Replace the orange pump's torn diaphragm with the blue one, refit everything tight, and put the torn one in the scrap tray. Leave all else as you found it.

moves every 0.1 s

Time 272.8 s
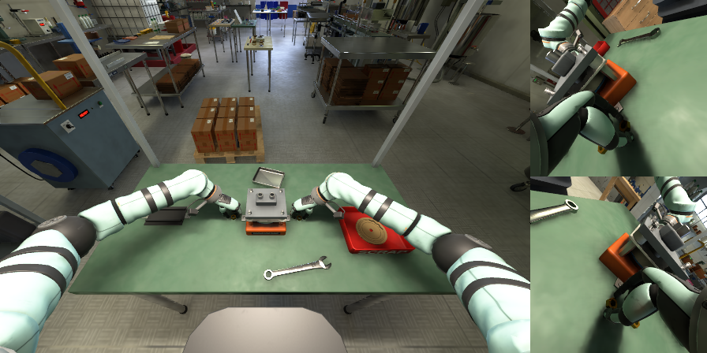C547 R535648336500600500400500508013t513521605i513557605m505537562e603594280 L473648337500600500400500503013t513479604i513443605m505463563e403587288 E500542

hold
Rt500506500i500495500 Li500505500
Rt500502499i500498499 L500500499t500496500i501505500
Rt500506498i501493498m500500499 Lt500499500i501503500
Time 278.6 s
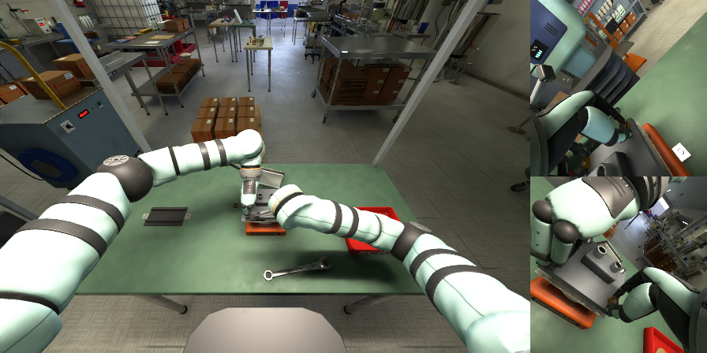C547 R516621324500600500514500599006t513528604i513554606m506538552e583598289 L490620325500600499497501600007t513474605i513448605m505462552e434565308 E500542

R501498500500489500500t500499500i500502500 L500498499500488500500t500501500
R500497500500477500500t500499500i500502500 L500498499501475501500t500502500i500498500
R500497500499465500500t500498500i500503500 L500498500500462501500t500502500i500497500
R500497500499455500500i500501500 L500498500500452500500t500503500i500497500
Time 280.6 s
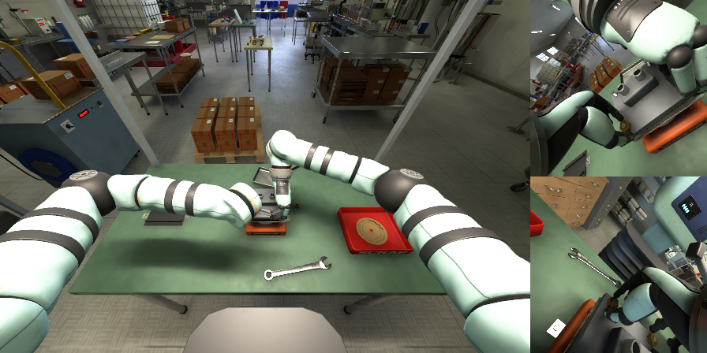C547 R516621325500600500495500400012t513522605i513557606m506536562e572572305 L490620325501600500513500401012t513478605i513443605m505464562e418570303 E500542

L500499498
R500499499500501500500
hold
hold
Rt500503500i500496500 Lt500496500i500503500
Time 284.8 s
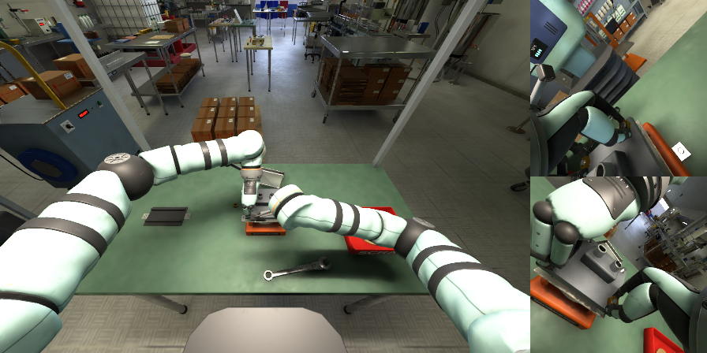C547 R516621324500600500514500599005t514527604i513552606m506538552e584595290 L491621325500600499496501600005t512473604i513448605m506463553e435564308 E500542

R499497499500477500500t500498500i500501500 L498497499501475500500t500501500
R499497499500464500500t500498500i500501500 L499497499501461500500t500502500i500498500
R500497499500454500500t500497500i500501500 L499497499500451500500t500502500i500498500
R500497499500450500500t500496500i500502499 L499498499500447500500t501502500i500498500e457502486
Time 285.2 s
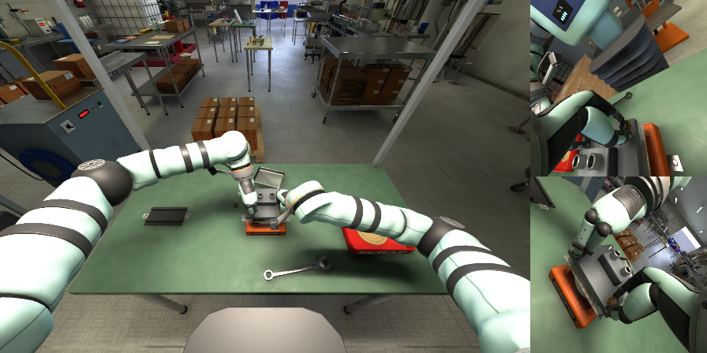C547 R516620325501600500463500593009t514525604i513556606m506538552e597590288 L491620325499600500445500583010t512476605i513445605m506463553e422566305 E500542

R500498499499449500500 L500498498500445500500
R500498499499450500500t500499500m500500501 L500498498500445499500t501502500m500500501
R500498499499450501500m500499505e506488502 L500499499500446499500m500501505
R500499499499450501500t499500500m499500506 L500498500500449499500m500500505
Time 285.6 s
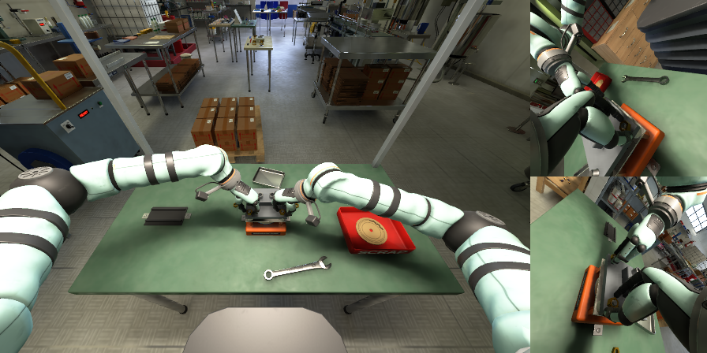C547 R516620325501600500409501541012t514522604i513557605m506537554e604583287 L491620325499600500401499515012t513478605i513444605m506463555e405563299 E500542

R500499498499450501500m499500505 L500498500501453499500m500500503
R500499498499449500500m500500505e479497516 L500498500501457499500m500500502
R500498499500448500500m500499503 L500498499500458499500m500500502
R500498500500448500500m500499503 L499499499500456500500
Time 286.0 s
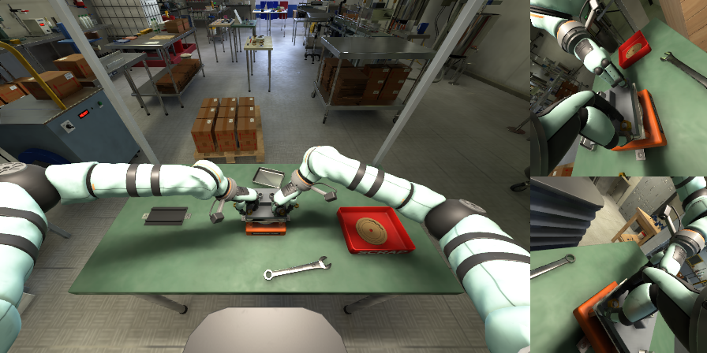C547 R516620325500600500406500465012t513522604i513558605m505536560e596581294 L490620326499600500414499449012t513478605i513444605m506463559e401559297 E500542

R500499500500449500500m500500502 L499499500500453500500m500500502
R500499499500449500500 L500499499501450500500
R501499499500450499500 L501499498501448500500m500500502
R501500499500453499500 L500499498501450500500
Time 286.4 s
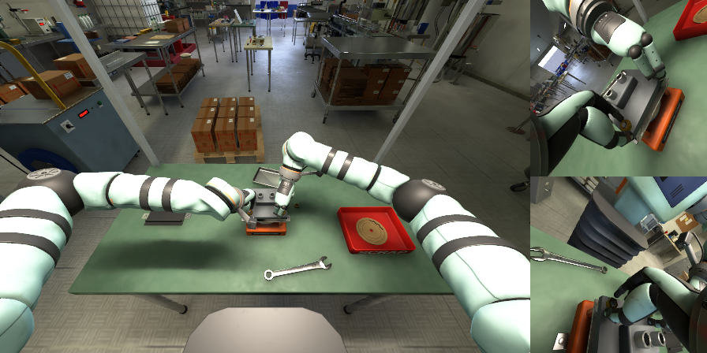C547 R516620325499600500458499409012t513522604i513558605m505536562e580575302 L491620326501600500472500404012t513478605i513444605m506463561e409566300 E500542

R501500498500460499500 L500500498501457501500m500500502
R500499498501476499500 L500500499500474502500
hold
hold
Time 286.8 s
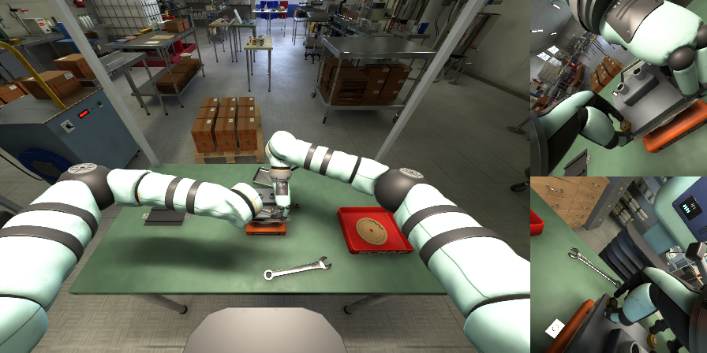C547 R516621324499600500496500400012t513522604i513558605m505536562e572572305 L490621325500600500513500401012t513478605i513444605m506463562e419567304 E500542

hold
hold
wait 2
R502499500
hold
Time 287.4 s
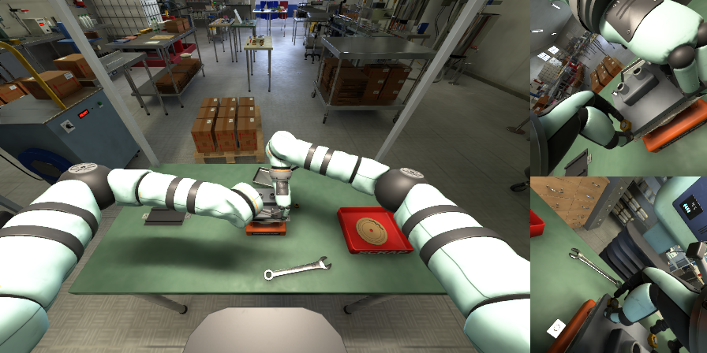C547 R517621325500600500495500400012t513522604i513558605m505536562e572572305 L490621326500600500513500401012t513478605i513444605m506463563e419566304 E500542

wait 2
Rt500504500i500496500 L501499498t500495500i500505500
R500499499
Rt500504500i500496500 Lt500495500i500505500
Rt500505500i500495500 Lt500497499i500504499
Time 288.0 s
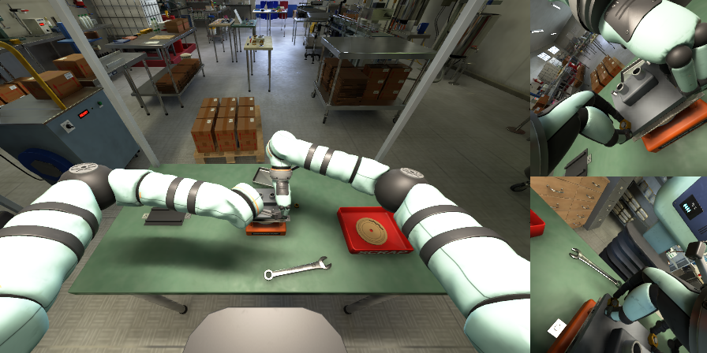C547 R517621325500600500495500400008t513525605i513554605m505536562e572572305 L490621325500600500513500401007t513474605i513447606m506463563e419567304 E500542

Rt500502500i500498500 Lt501491497i502509497m500500498
R500499499500501500500t500507498i501494498m500500499 L500499499500502500500t501486495i502515494m500500497
R500499499500511500500t501513496i502489496m500500497 L500498499500513500500t501486495i502515494
R500499499500524500500t501515495i502487495 L500498499500526499500t501486495m500500497
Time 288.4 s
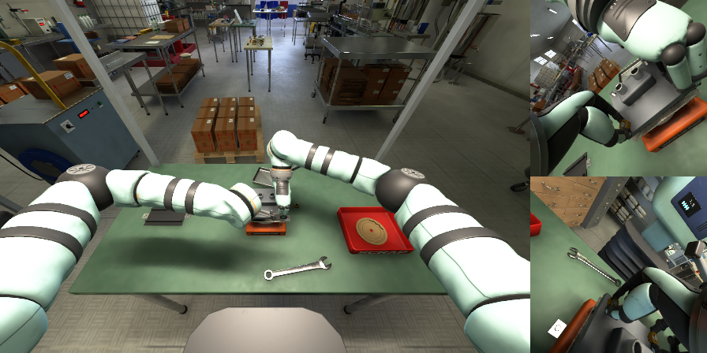C547 R517621325500600500488500401005t513527604i513552605m505537561e573572305 L490621325499600500504500400004t513473604i513448605m506463560e417567303 E500542

R500499498500536500500m500500497 L501498500500539499500e468498486
R500499498500546500500t502515495i502486495m500500497 L501497500500548500500m500500497
R500499498500550501500 L501497500500551500500
R500499498500551501500t503515495m500500497 L501498499500550499500
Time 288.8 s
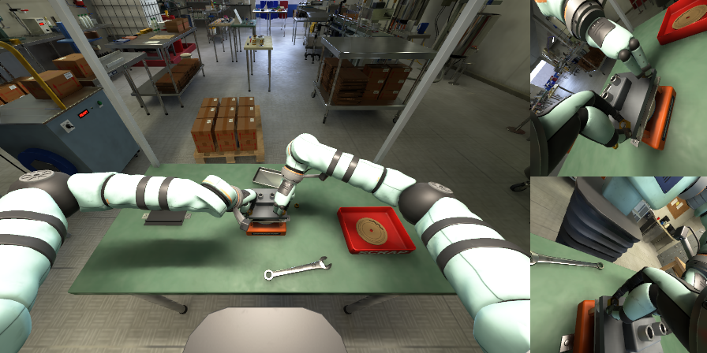C547 R516621325501600500430501429004t512527604i513551605m506537557e588578299 L491621326499600499440499420004t513473604i513449605m506463557e404564297 E500542

R500499498500551501500e534514478 L501497499500547499500t501485495m500500497
R500499498501551501500 L501497499500544499500
R500498499501551500500m500500498 L501497498500542499500
R500498499500551500500 L501497497500542499500m500499498
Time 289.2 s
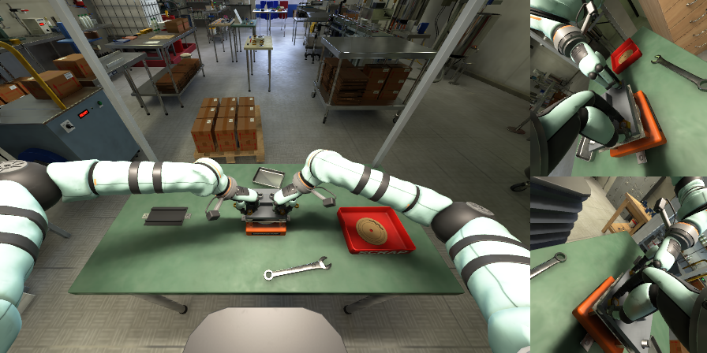C547 R516621325501600500400501500004t512527604i513551605m506537555e601581290 L491621325499600500403499476004t513473604i513449605m506463554e402558297 E500542

R500499500501550501500e512506489 L500498497500546500500
R500498500501549501500t504515495m500501498 L500498497500551500500
R501498500501549500500 L500497498500554499500
R501498500501550500500e484515502 L500497499499555499500
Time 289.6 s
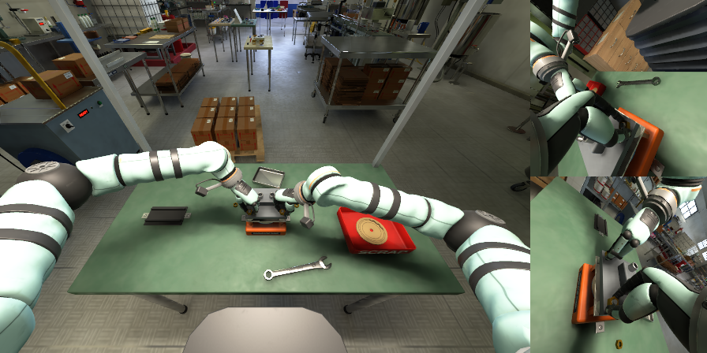C547 R516621325501600500427501568005t513527604i513551605m506538553e604583287 L491621325500600500413500549005t512472604i513448605m506462553e411563301 E500542

R500498499501551500500 L499498498500555500500
R500498498501551500500 L499498498501554500500
R500498498501547500500 L499498498500550500500
R499498498501540500500 L499498498500542501500
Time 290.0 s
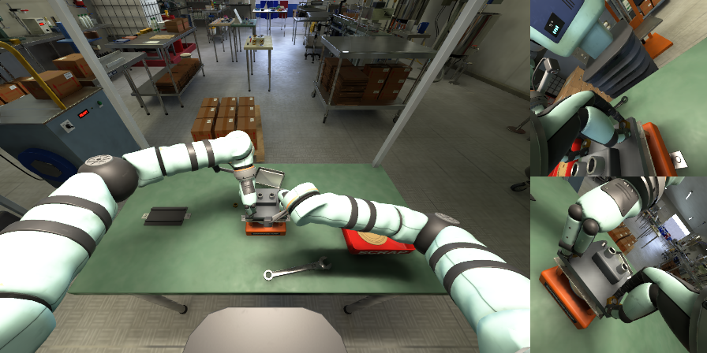C547 R517621325500600500494500600005t514527604i513551605m506538553e591591290 L491621325501600499476501597005t512472604i513448605m506462553e430564307 E500542

R499498498501523500500 L499498498501525501500
hold
R499498498500501499500
hold
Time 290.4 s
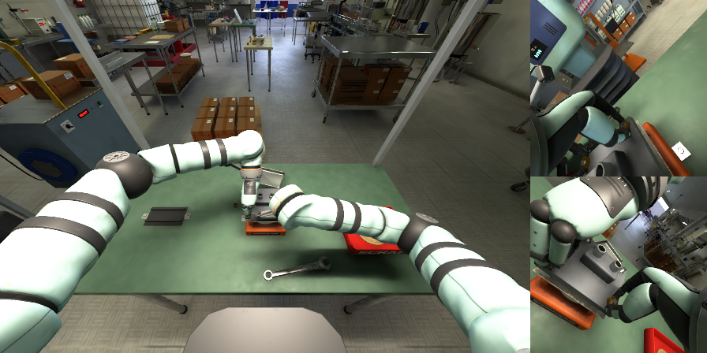C547 R516621325500600501515499599005t514527604i513551605m506538553e585593291 L490621325500600499498501600005t512472604i513448605m506462553e435563308 E500542

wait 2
Lt503486495
Rt500515495
R499497497 L499497498500500500500
R499497497500501500500
hold
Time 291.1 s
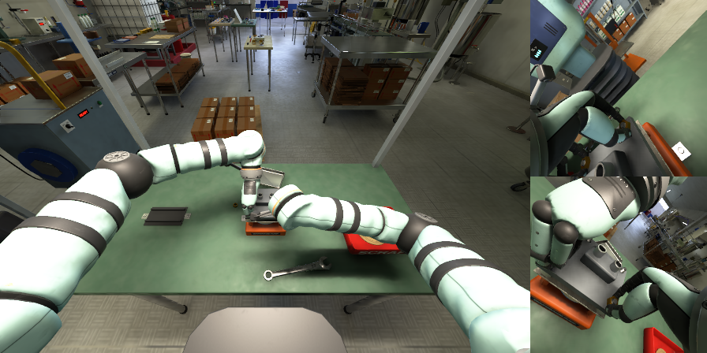C547 R516621324500600500515500599005t513528604i513552605m506538553e585593291 L491621325500600499498501600005t513473604i513448605m506462553e435563308 E500542

hold
Rt501511497i502489497 Lt502489497i502511497
R499498498500497500500t500504499i500496499 L499498498501497500500t501496499i501504499
R499497498500488500500t500499500i500501500 L499497499501487500500t500501500i500499500
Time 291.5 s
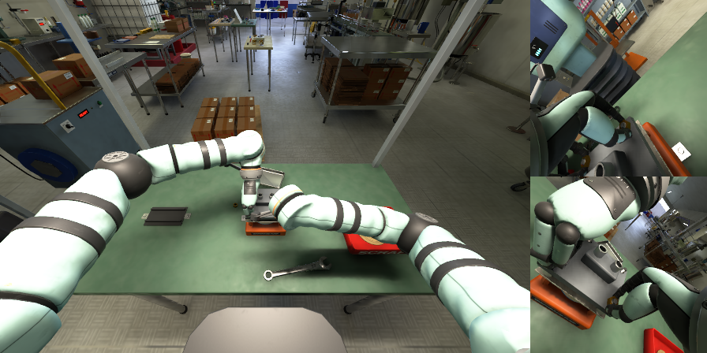C547 R516621324500600500511500599005t513527604i513553605m506538552e585593291 L491621325500600500494500600006t513474604i513448605m506462553e434563308 E500542

R499496499499477500500t500499500 L498497499500474500500t500501500i500499500
R499497499499465500500t500498500i500501500 L499497498500461500500t500502500i500498500e470501494
R500497499500455500500t500497500i500501500 L500497499500451500500t500502500i500498500
R500497499500450500500t500497500 L500498499500447500500
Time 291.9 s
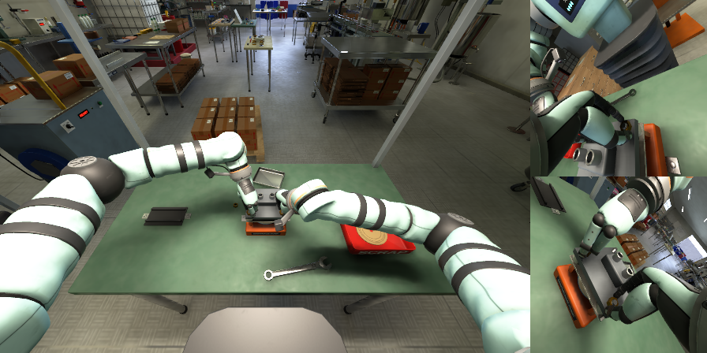C547 R516620325501600500455501589010t513525604i513556606m506538552e597588289 L491620325499600500436499576010t512476604i513445605m506462553e422564306 E500542

R500498499500449500500t500497500i501501499 L500498498500445500500
R500499500499450501500i500500499m500499502 L500498498500445499500t501501500m500501502
R500499499499450501500i500501500m500500505e506488502 L500499499500446499500i500499500m500501506
R500498499499450501500m500500506 L500499499500450500500m500502506
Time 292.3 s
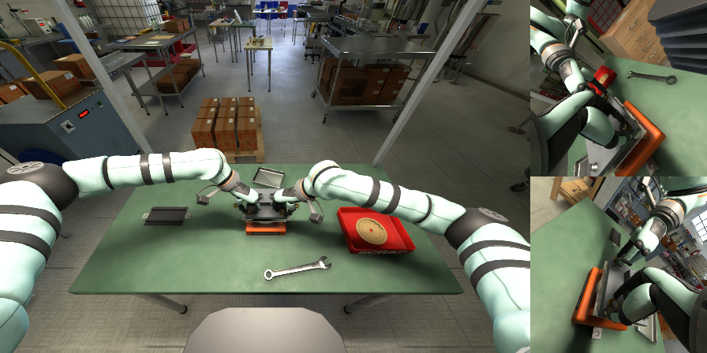C547 R516620325501600500405501532012t513522604i513556605m506537556e605581288 L491620326499600500400499504011t513477604i513444605m506463557e405561299 E500542

R500498499499450500500m500500505 L500498500500454499500t500501500m499501506
R500499499500449500500m500500502 L500498500500458499500m499500504
R500499499500448500500m500500502 L499499499500459500500
R500498499499448500500 L499499499501457500500
